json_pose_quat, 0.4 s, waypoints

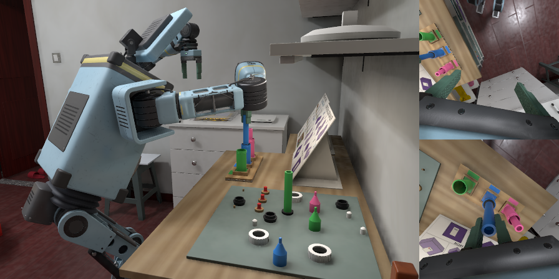R 554 -182 219, 0 0 -100, 15 99 0, 23. L 484 120 403, 0 0 -100, 0 100 0, 110. Base. Camera -384 -1179 476, 58 78 -24, 80 -60 -3
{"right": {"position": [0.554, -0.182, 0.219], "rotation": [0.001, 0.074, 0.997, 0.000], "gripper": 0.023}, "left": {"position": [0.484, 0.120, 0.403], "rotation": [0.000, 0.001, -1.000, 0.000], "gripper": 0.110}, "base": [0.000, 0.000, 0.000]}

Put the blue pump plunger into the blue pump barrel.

{"right": {"position": [0.554, -0.182, 0.194], "gripper": 0.000}, "left": {"position": [0.485, 0.120, 0.403]}}
